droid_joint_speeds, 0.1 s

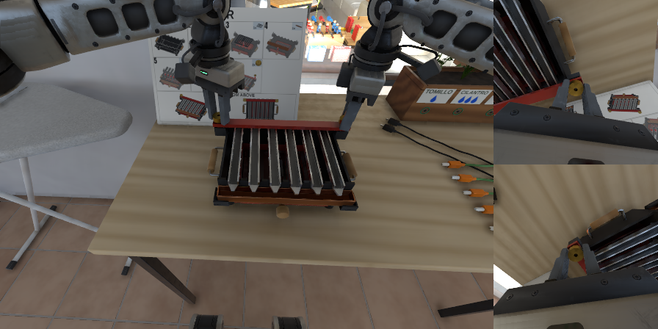R joints 89 40 -81 87 -91 99 156, 501 -209 123, 0 0 -100, -94 34 0, 27. L joints 97 20 -92 77 -84 92 -156, 507 72 125, 0 0 -100, 56 83 0, 25. Torso joints 357. Base. Head 1 49. Camera 119 2 407, 66 1 -75, 2 -100 0

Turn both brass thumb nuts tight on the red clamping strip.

[0.00, -0.01, 0.00, -0.02, 0.00, 0.00, -0.02, 0.67, 0.00, -0.01, 0.00, -0.02, 0.00, 0.00, 0.06, 0.67, 0.000, 0.000, 0.000, 0.00, 0.00, 0.00]
